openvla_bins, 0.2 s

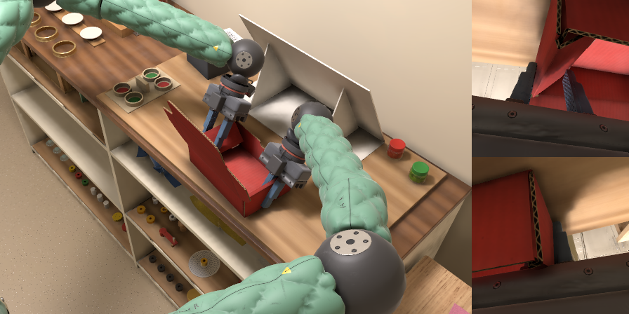R 63 97 1163, -47 82 33, 61 57 -55, 9. L -58 -44 1243, -38 88 29, 65 48 -59, 37. Base. Camera 939, 1 -69 -72

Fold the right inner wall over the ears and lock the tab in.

128 128 128 129 128 127 21 129 136 137 123 120 142 85 128 128 128
